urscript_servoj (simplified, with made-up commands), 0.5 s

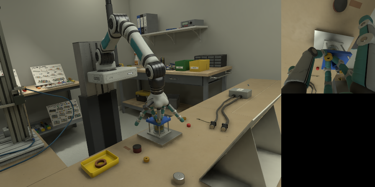R joints 17 54 77 7 57 -154, 644 -154 115, -11 14 -98, -67 72 18, 21, tips 0 -18 147, 107 -35 134, 11 16 147, -11 15 147, -107 -35 135. Torso joints 741. Camera 1165 -801 465, -68 70 -25, 73 68 -8
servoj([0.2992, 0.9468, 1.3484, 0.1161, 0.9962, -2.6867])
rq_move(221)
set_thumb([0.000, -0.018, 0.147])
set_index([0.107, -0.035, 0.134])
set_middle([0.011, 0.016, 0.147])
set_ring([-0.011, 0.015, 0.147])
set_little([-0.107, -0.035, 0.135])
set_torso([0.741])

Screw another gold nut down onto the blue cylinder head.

servoj([0.2992, 0.9437, 1.3543, 0.1173, 0.9900, -1.7840])
rq_move(247)
set_thumb([0.000, -0.006, 0.141])
set_index([0.096, -0.031, 0.142])
set_middle([0.004, 0.006, 0.142])
set_ring([-0.005, 0.007, 0.142])
set_little([-0.100, -0.032, 0.140])
